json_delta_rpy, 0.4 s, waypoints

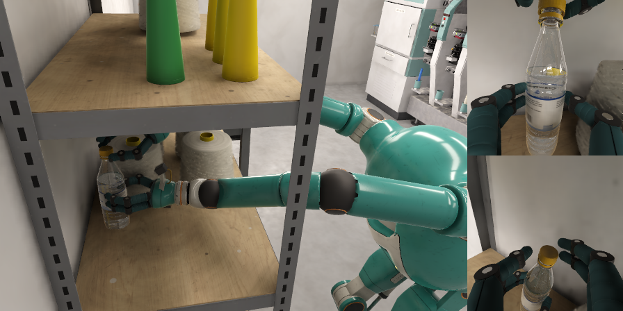R 861 -32 220, 89 38 -24, 44 -85 28, 40, tips 0 -29 145, 12 27 146, -12 30 147. L 862 -34 99, 98 -21 0, -21 -98 2, 51, tips 0 34 145, 12 -34 146, -12 -34 147. Camera 745 740 615, -19 -85 -48, -98 20 3

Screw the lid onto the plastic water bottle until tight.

{"right": {"position": {"x": 1.9, "y": -3.9, "z": 2.2}, "rotation": {"roll": -0.4, "pitch": -0.5, "yaw": 13.0}, "grip": 0.17, "thumb": {"thumb_x": 0.0, "thumb_y": 10.0, "thumb_z": 0.0}, "index": {"index_x": 0.0, "index_y": -10.1, "index_z": 0.1}, "middle": {"middle_x": 0.0, "middle_y": -11.3, "middle_z": -0.6}}, "left": {"position": {"x": 0.5, "y": 0.2, "z": -2.0}, "rotation": {"roll": 0.0, "pitch": 0.2, "yaw": 0.0}, "grip": 0.29, "thumb": {"thumb_x": 0.0, "thumb_y": -16.9, "thumb_z": -3.8}, "index": {"index_x": 0.0, "index_y": 12.5, "index_z": -2.2}, "middle": {"middle_x": 0.0, "middle_y": 12.8, "middle_z": -2.3}}}
